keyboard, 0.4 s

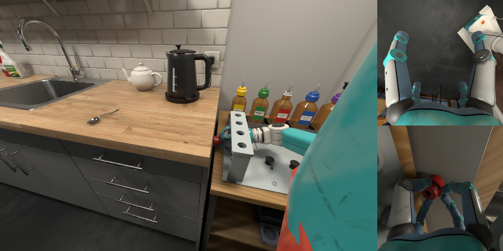R 139 363 457, -93 28 23, -2 -69 73, 26, tips 0 -28 122, 12 0 117, 0 11 116, -31 0 123. L -530 125 -26, 0 100 0, 68 0 73, 126, tips 0 73 123, 73 0 123, 0 -73 123, -73 0 123. Base. Head -47 33. Camera 416, 0 54 84, 100 0 0

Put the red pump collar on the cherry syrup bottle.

R> d6 r7 s2 i1 j3 z11 thumb 0 -9 3 index 12 0 4 middle 0 11 4 ring -12 1 5
